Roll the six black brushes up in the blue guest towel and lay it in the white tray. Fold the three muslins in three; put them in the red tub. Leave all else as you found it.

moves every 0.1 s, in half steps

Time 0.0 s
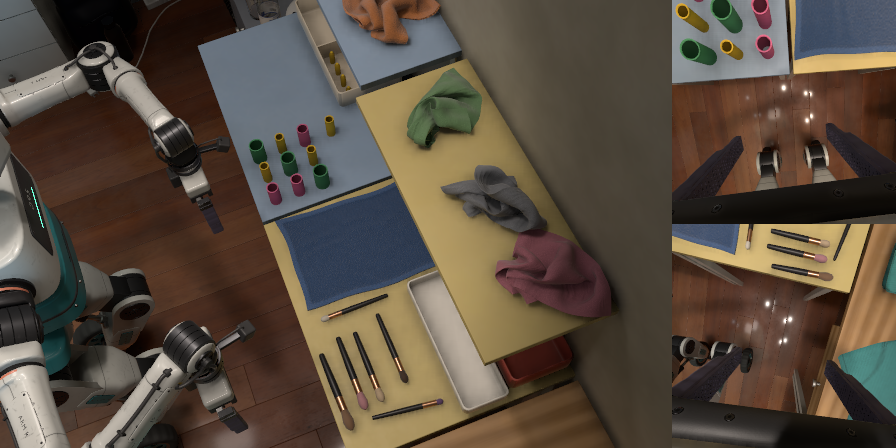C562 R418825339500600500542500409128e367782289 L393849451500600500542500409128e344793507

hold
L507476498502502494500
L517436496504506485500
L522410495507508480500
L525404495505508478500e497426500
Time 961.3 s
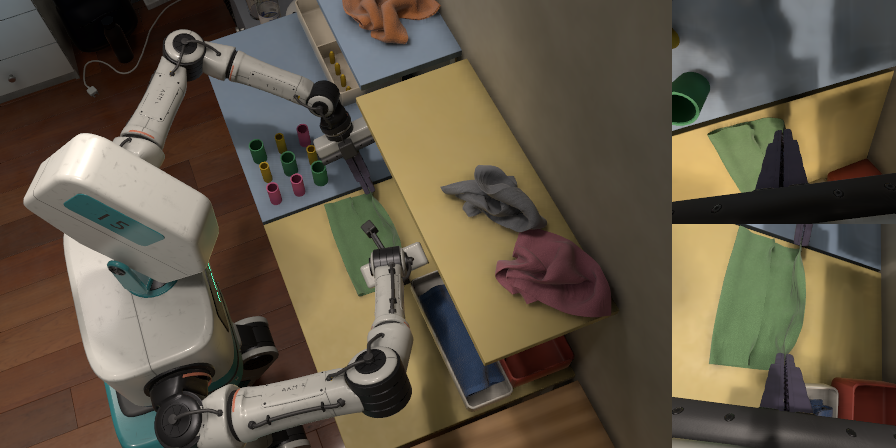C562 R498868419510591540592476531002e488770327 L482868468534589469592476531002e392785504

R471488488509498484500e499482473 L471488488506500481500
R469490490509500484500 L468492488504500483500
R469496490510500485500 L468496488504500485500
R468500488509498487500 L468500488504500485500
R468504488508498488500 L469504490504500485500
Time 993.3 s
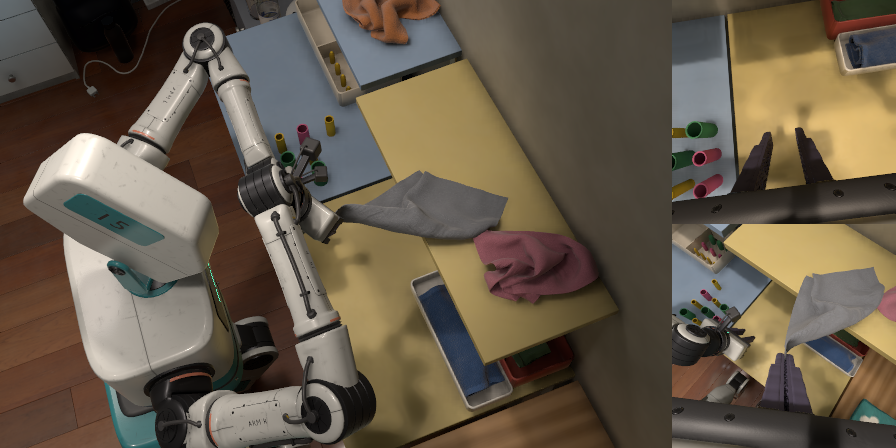C562 R470774397526592530576500435002e475740311 L460848436533594512535499406036e408772496

R479528485499484502500
R480528486497486503500
R485528487496488502500
R486526488497488500500
R488526490500488500500
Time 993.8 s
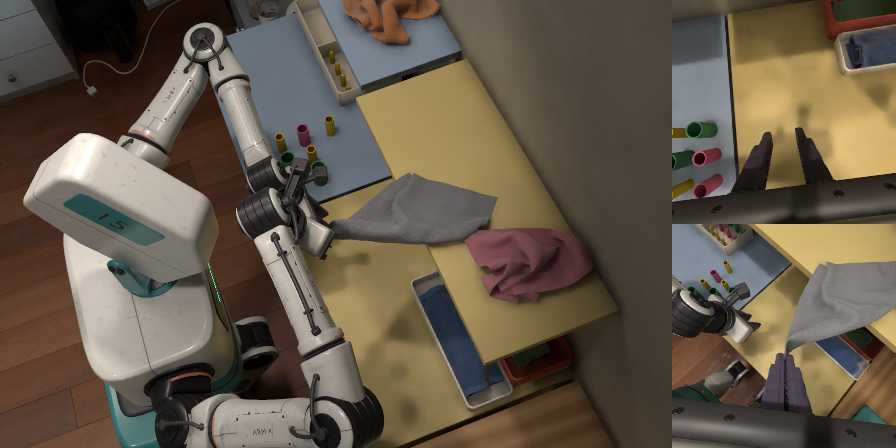C562 R465782394521593531584499445002e477744307 L460849436533594512535499406036e408772496

R489522491499490502500
R494512495499494502500
hold
hold
R500500500
R500498500
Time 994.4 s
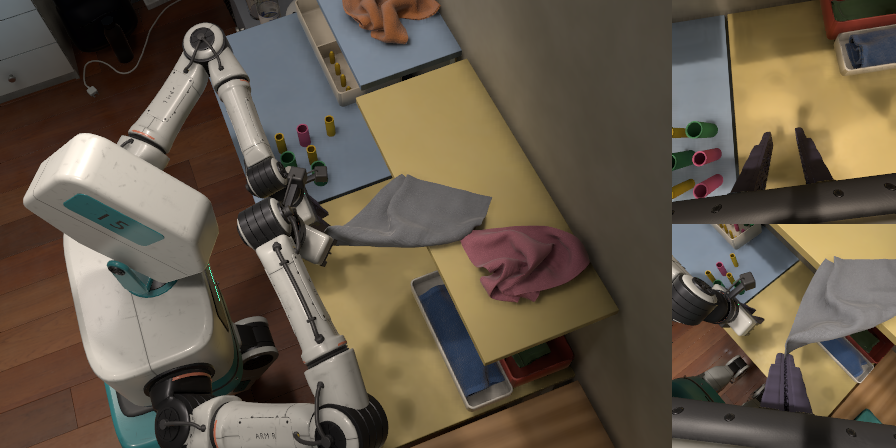C562 R464785392519593532586500449002e478747305 L460849436533594512535499406036e408772496

R504486501501504498500
R510472501505506497500
R514464502505508497500
R517460501505510497500
R519454503507510495500
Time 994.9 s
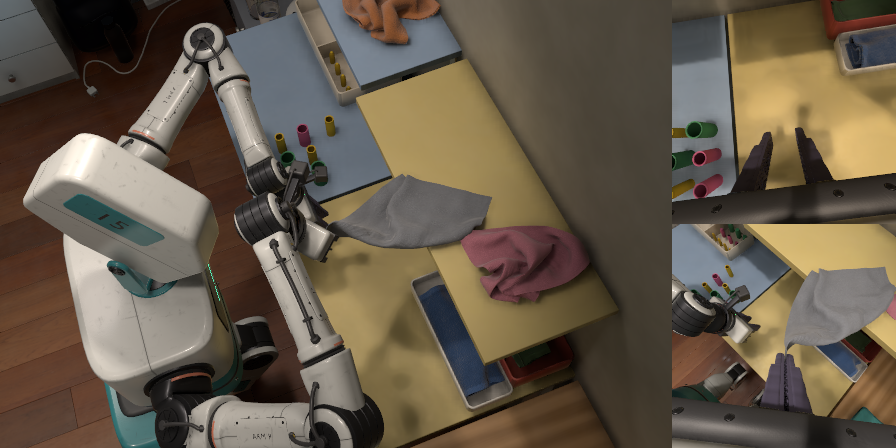C562 R467778393523591534583500444002e476744305 L460849436533594512535499406036e408772496

R520452504508510494500
R523448504508512494500e483478496
R529446503508514494500
R531444503509514492500
R534442503511514491500
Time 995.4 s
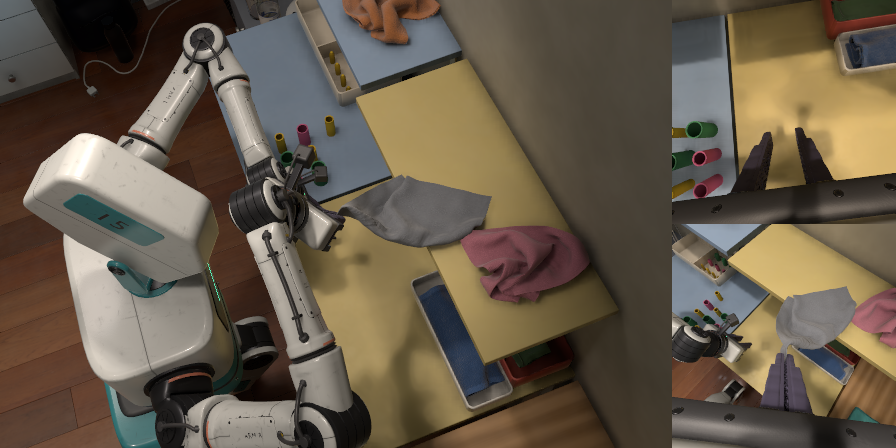C562 R474763394532587538576500435002e473739304 L460849436533594512535499406036e408772496

R537440503509514489500
R539440504509516489500
R541442504509516489500
R546442502509516489500
R550442503510518488500e482480506
